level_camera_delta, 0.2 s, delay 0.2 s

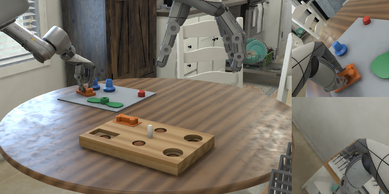R 87 140 659, -1 100 0, 99 1 -15, 104, tips 9 -10 133, 25 112 135, 7 113 135, -11 113 131. L -242 435 1528, 0 100 0, -76 -1 -65, 1, tips 16 -37 134, 17 -63 135, 7 -47 78, -11 -43 69. Base. Camera 470, 0 30 95, 100 1 0

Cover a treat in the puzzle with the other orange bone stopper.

R500500500t500500500 L514465480500499500499t501487496i502513495m500500496r500500495 B500500500
